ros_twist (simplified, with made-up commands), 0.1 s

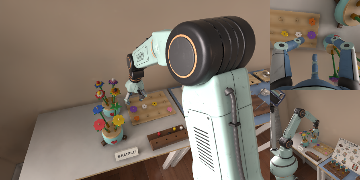R 508 64 978, 5 6 -100, 41 91 7, 67, tips 0 -41 146, 36 21 146, -36 20 146. Base. Head -16 46. Camera 50 188 1533, 67 -19 -72, -28 -96 0

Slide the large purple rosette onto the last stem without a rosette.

twist: {linear: {x: 0.082, y: -0.023, z: -0.222}, angular: {x: -0.10, y: 0.11, z: 0.05}}
gripper: {position: 0.067}
thumb: {thumb_x: 0.000, thumb_y: 0.000, thumb_z: 0.000}
index: {index_x: 0.000, index_y: 0.000, index_z: 0.000}
middle: {middle_x: 0.000, middle_y: 0.000, middle_z: 0.000}
cmd_vel: {linear: {x: 0.000, y: 0.000}, angular: {z: 0.00}}
head: {pan: 0.00, tilt: 0.00}
